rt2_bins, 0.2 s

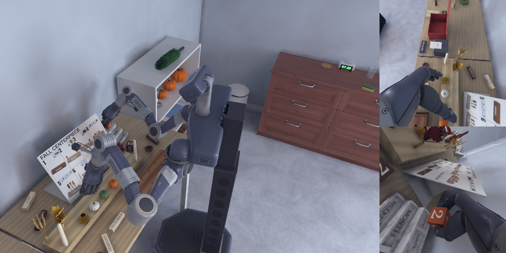R 649 -232 141, 53 0 -85, 11 99 6, 41, tips 15 17 124, 24 73 125, 7 73 125, -10 43 56, -22 42 51. L 468 347 315, 54 -36 -76, 17 -84 51, 96, tips 15 12 123, 21 -106 124, 4 -106 125, -13 -107 122, -28 -104 102. Base. Camera -110 1147 1355, 13 -77 -63, -97 -22 6

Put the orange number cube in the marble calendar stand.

0 141 128 112 119 123 137 186 128 128 128 128 128 128 128 128 128 128 128 128 128 128 128 128 128 128 128 128 128 0 128 128 128 128 128 128 128 128 128 128 128 128 128 128 128 128 128 128
